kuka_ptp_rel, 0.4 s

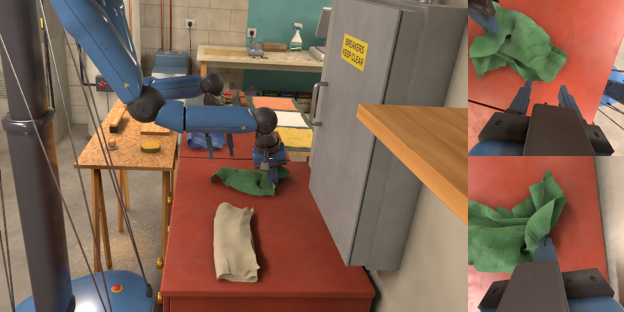R joints -2 25 65 14 -75 -88, 642 -144 952, 25 25 -94, 97 -7 24, 2. L joints -28 10 95 9 -88 -60, 484 -38 987, 17 -27 -95, -99 -4 -17, 55. Torso joints 844. Base. Camera 418 -1292 1530, 8 91 -40, 100 -6 6

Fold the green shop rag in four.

R: GRIP(0.0)
L: PTP_REL {A1 0.28, A2 8.88, A3 -9.68, A4 -7.80, A5 -2.51, A6 -2.16}
L: GRIP(78.1)
